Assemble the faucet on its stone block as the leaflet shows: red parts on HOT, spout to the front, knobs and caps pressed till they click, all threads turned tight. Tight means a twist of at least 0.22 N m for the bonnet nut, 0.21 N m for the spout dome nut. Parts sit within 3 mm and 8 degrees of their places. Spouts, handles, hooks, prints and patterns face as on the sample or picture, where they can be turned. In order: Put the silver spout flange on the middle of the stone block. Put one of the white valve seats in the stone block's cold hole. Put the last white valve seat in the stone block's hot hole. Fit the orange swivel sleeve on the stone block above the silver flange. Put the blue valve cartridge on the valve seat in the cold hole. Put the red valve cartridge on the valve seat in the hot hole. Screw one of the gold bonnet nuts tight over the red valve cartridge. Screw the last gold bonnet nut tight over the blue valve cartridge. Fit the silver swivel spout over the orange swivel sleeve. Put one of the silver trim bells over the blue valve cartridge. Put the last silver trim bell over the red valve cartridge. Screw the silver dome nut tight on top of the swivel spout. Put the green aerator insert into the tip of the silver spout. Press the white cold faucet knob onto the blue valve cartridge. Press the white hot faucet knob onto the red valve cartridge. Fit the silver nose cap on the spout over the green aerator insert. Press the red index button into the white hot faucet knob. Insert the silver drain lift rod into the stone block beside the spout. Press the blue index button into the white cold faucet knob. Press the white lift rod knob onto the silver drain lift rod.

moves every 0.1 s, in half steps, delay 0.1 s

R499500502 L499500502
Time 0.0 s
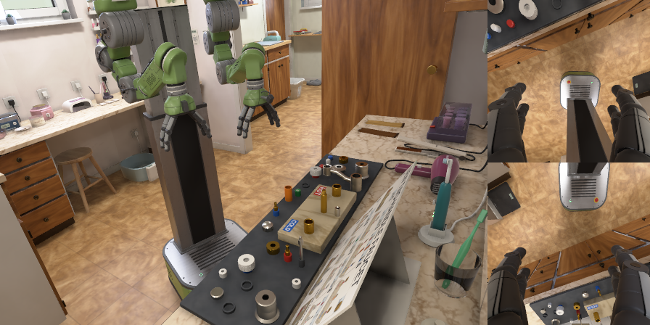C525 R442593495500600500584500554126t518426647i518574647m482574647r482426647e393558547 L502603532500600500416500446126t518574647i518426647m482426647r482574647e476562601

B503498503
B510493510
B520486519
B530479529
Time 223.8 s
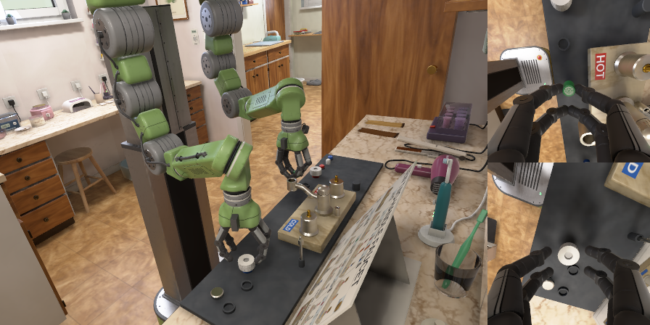C525 R485633401500600500598500479050t519467647i518533646m482533647r482467646e433587455 L525622475500600500579500439014t519514646i518485646m482494643r482505643e484579539

Re500502500 L499460470500426500500e516478468
Re500504500 L499466470500426500500e512472472
Re502504499 L499470473500426500500e511468475
Re502504499 L499474473500426500500e511470475
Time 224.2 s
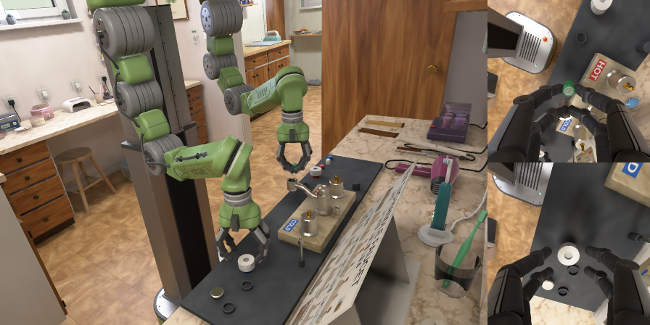C525 R485633401500600500598500479050t519467647i518533646m482533647r482467646e433588455 L525613468500600500599500488014t519514646i518485646m482494643r482505643e487575532

L500476472500426500500e511472475
Re500498500 L499476470500426500500t500484493i501523489m500512494r500488494e510474473
Re502500499 L499476470498424501500i501523489e510476473
Re502504499 L499482473498426501500i501523489e509480476
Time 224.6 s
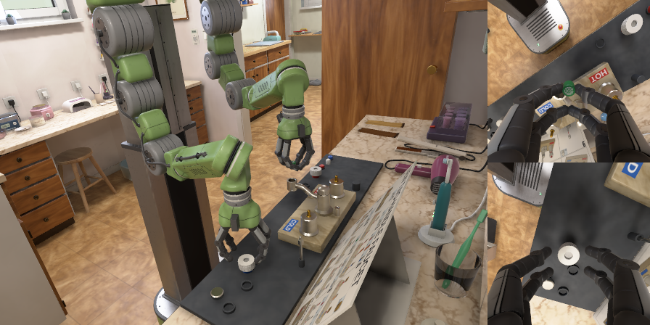C525 R485633401500600500598500479050t519467647i518533646m482533647r482467646e433588455 L525609462500600501591500540014t519514646i518485646m482494643r482505643e490569527

L499490473498428501500i501523489e508490477
L498504476500436500500i501523489e508502477
Re501490497 L498518485500456500500i502523489
Re502492499 L499524494499478498500i502523489
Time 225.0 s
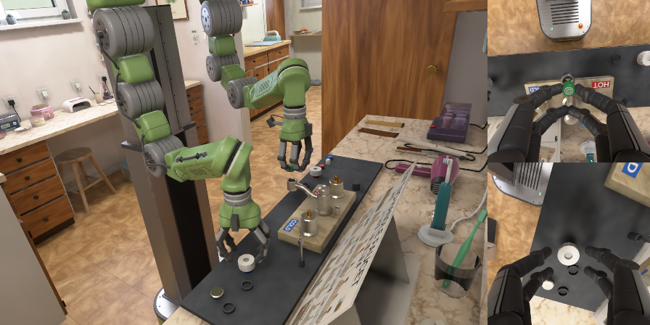C525 R485633401500600500598500479050t519467647i518533646m482533647r482467646e433589455 L525608456499600500562500579014t519514646i518485646m482494643r482505643e491567522

L500516500i502523489
L499506503i502523489
L500500504498500501500i502523489
Li502523489
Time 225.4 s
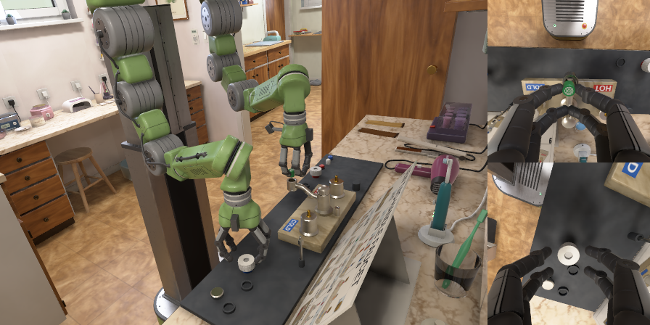C525 R485633401500600500598500479050t519467647i518533646m482533647r482467646e433588455 L525611455500600500557500582014t519514646i518485646m482494643r482505643e491569522

Li502523489
Li502523489
Li502523489
Li502523489
Li502523490
Li502523490
Li502523489
Li502523489
L498500501i502523489
L499506503502498499500i503523490
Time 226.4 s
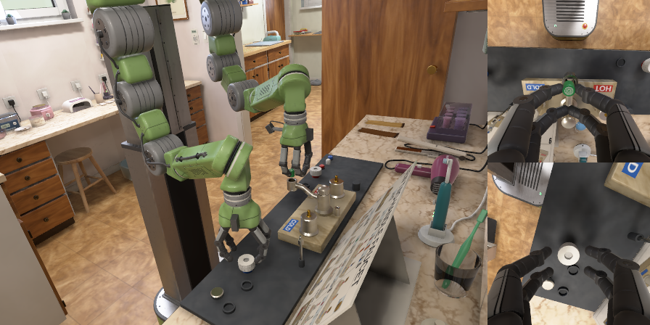C525 R485633401500600500598500479050t519467647i518533646m482533647r482467646e433588455 L525611456500600500557501582014t519514646i518485646m482494643r482505643e491569522

L500512504t499484493i503523490
L500514504500500500500i503523489
L499512503i503523489
L499512503i503523489
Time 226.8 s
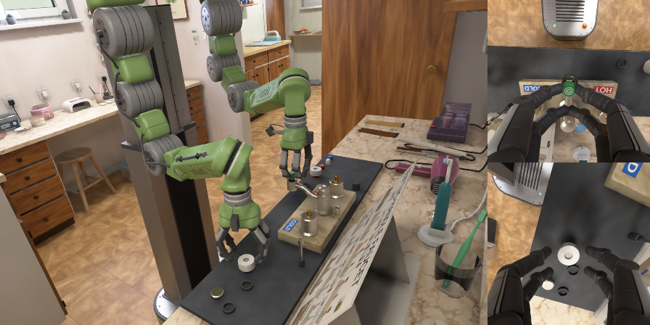C525 R485633401500600500598500479050t519467647i518533646m482533647r482467646e433588455 L525614456500600500557500582014t518514646i518485646m482494643r482505643e491570522

L499510503i503523490
L499510503i503523490
L499512503i503523490
L499510503i503523490
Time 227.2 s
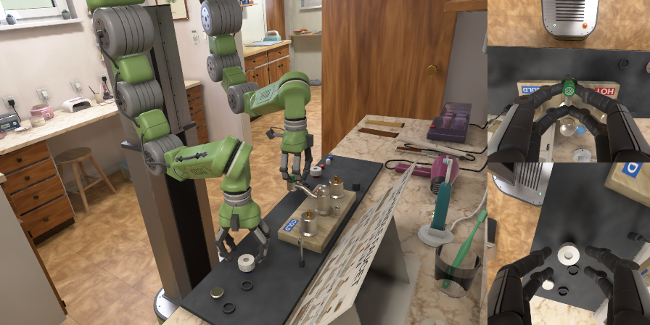C525 R485633401500600500598500479050t519467647i518533646m482533647r482467646e433588455 L525616456500600500557500582013t517515646i518485646m482494643r482505643e491571523

Li503522490
L499506503502500499500i502522490
Li502522490
Li502522490
